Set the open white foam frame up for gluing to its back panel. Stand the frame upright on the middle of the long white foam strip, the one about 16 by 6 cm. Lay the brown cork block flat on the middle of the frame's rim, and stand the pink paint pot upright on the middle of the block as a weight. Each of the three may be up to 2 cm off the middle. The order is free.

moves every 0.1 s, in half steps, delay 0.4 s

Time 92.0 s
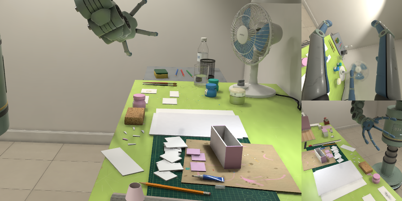C517 R481536580509507599593465494182t500400692i595469692m559581692r441581692l405469692e451486491

hold
R509502488497500499500t500505500i496501500m497496500r503496500l504501500
R524504470492500498500
R541508448484498496500t500504500i496501500m497496500r503496500l504501500
R554510431476498495500t500503500i496501500m498497500r502497500l504501500
R562512421473498493500i496501500l504501500
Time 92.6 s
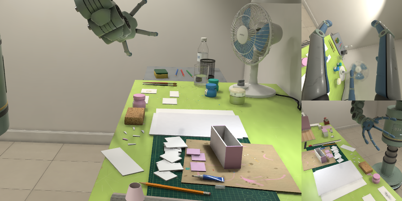C517 R481537579509507599593465494182t500400692i595469692m559581692r441581692l405469692e451486491

R563512418470498492500t500503500
R561512419469500491500t500504501i492503502m495493502r505493502l508503502
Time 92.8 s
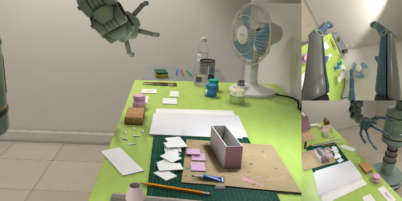C517 R484537575509511599593464496177t500405692i591470692m556577692r444577692l409470692e451485490

R562512421468502489500t500516503i476508504m484479504r516479504l524508504
R561514419464504487500t500502501i496501501m497497501r503497501l504501501
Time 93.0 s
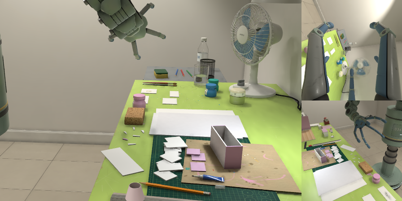C517 R491539567508520598592462501173t500407692i588471692m554575692r446575692l412471692e453483488

R562514421464506487500t500495498i509497497m506508497r494508497l491497497
R561512422463510485500
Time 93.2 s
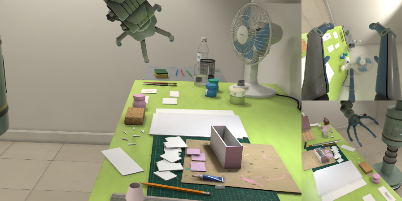C517 R497541558507531595591460506170t500409692i587472692m554574692r446574692l413472692e455481486

R561512422463514485500
R561510422463518485500e495458496
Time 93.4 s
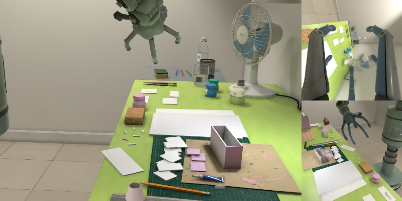C517 R504543549509542590589457511142t500418694i572477695m544561695r456561695l428477695e456479485

R561514422461520486500
R558516421460524487500
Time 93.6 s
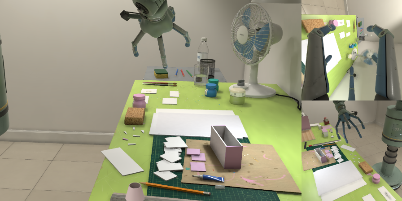C517 R511545540513553584588454515162t500411692i582473693m551570693r449570693l418473693e457477484

R557520424461526489500
R557522424462528490500
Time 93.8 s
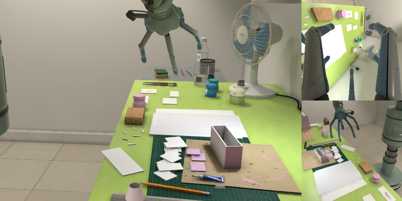C517 R516547533518560578586452517168t500409691i586472691m553573691r447573691l414472691e457474484

R558524426462530490500
R557526428463532492500
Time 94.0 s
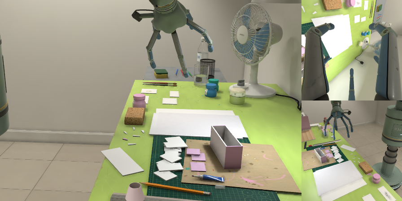C517 R524549522529571564585450517169t500409691i586472691m553573691r447573691l414472691e457470483

R557532428464532494500
R557536431467530496500
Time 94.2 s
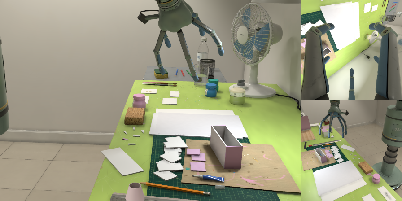C517 R531551512537578551585450516169t500409691i586472691m553573691r447573691l414472691e457468485

R554538435470526497500
R547536442477520497500
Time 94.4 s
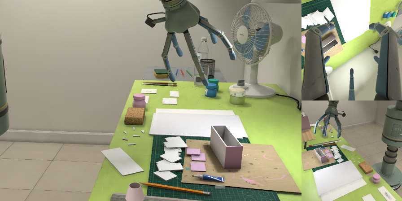C517 R537554503543583536585449514169t500409691i586472691m553573691r447573691l414472691e458467487

R536530455
R519524473
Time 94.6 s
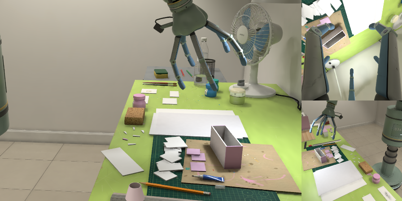C517 R544558494548585521586450511169t500409691i586472691m553573691r447573691l414472691e460468490

hold
R502502499
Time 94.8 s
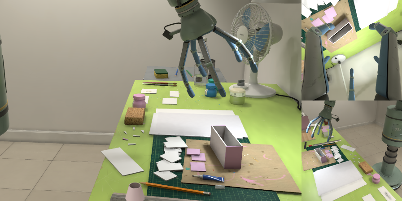C517 R548560488549587511586450509169t500409691i586472691m553573691r447573691l414472691e463473493

hold
hold
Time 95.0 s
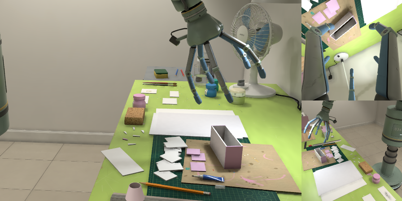C517 R553564482549587505586450507169t500409691i586472691m553573691r447573691l414472691e465480493

R500504500
R500516500e501514497
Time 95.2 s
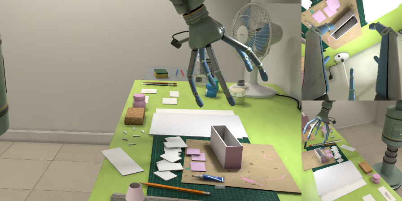C517 R554565482550587505586450507169t500409691i586472691m553573691r447573691l414472691e466483492

R502530499e501530497
R502544499e501542497
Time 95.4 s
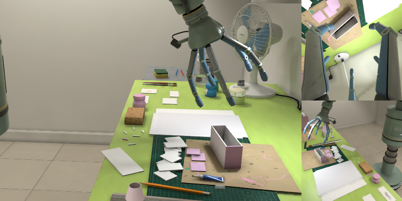C517 R553565482550587505586450507169t500409691i586472691m553573691r447573691l414472691e466483493

R500544500e501542502
R499544498e501542502
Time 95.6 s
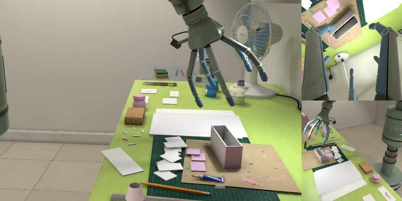C517 R553565482550587504586450507169t500409691i586472691m553573691r447573691l414472691e466483493

R500536500e500536500
R500536500e500534500
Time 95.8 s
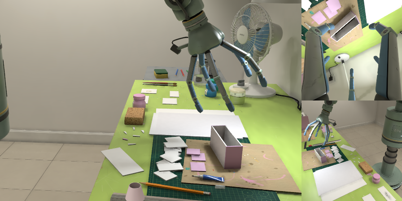C517 R554570481550587504586450507169t500409691i586472691m553573691r447573691l414472691e466486492

R500532500e500532500
R501532502e500532500
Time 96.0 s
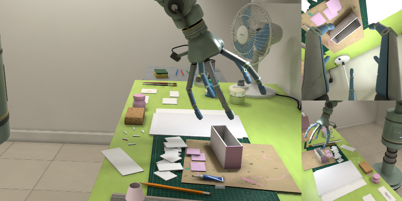C517 R553575481550587504586450507169t500409691i586472691m553573691r447573691l414472691e466491492

R500532500e500532500
R500534500e500534500
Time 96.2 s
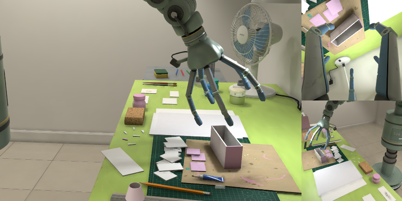C517 R554579481550586504586450507169t500409691i586472691m553573691r447573691l414472691e466495492

R500534500e500534500
R500530500e500532500
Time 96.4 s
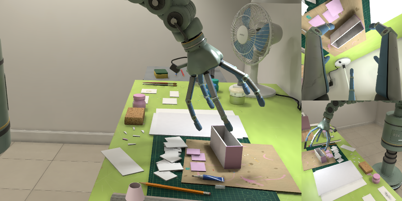C517 R554582482550586504586450507169t500409691i586472691m553573691r447573691l414472691e466498492

R500526500e500530500
R500516500e500520500
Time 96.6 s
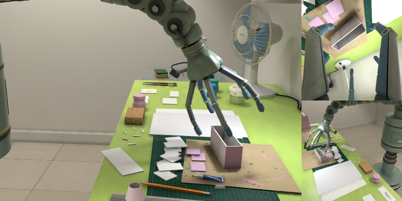C517 R554586482550586504586450507169t500409691i586472691m553573691r447573691l414472691e466502492

Re499506498
hold
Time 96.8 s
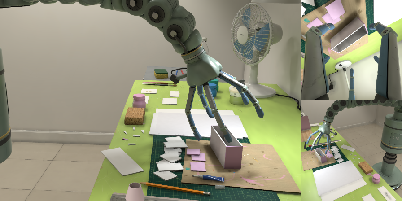C517 R554589482550587504586450507169t500409691i586472691m553573691r447573691l414472691e466506492

hold
hold
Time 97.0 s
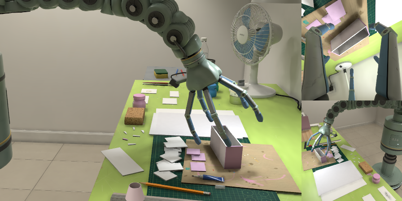C517 R553592482550587504586450507169t500409691i586472691m553573691r447573691l414472691e466509492

R503504501
R505508501
